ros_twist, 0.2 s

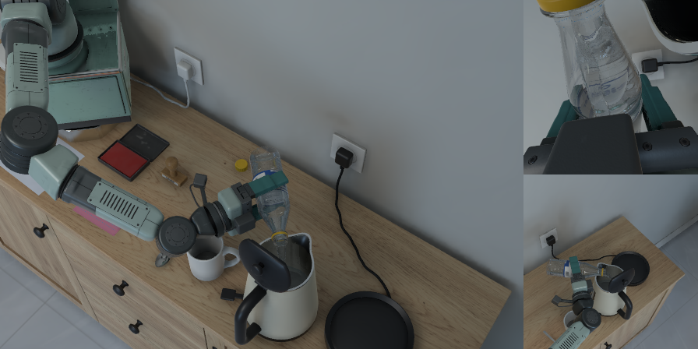R 471 424 229, -34 94 -1, 3 0 -100, 64. Camera 1202 280 1309, -58 9 -81, 15 99 0

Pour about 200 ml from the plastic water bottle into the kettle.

twist: {linear: {x: 0.002, y: 0.000, z: 0.004}, angular: {x: -0.02, y: 0.03, z: 0.04}}
gripper: {position: 0.058}
